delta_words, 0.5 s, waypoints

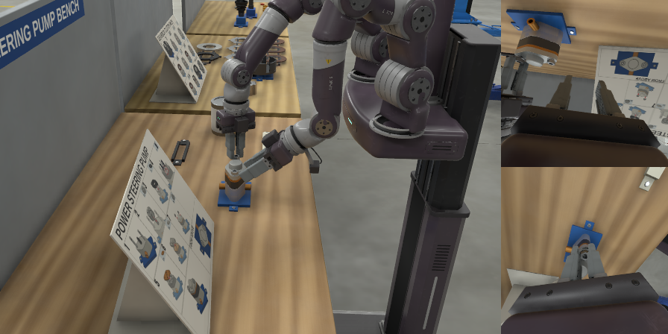R -28 621 1269, -1 100 -1, 90 1 44, 17. L 9 580 1093, -75 65 15, -20 0 -98, 45. Base. Camera 729, 1 46 89, 100 -2 0

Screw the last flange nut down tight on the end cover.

R right 7 down 1 tipnear 1 cw 63 tipright 1 close 16 L right 0 B500500500
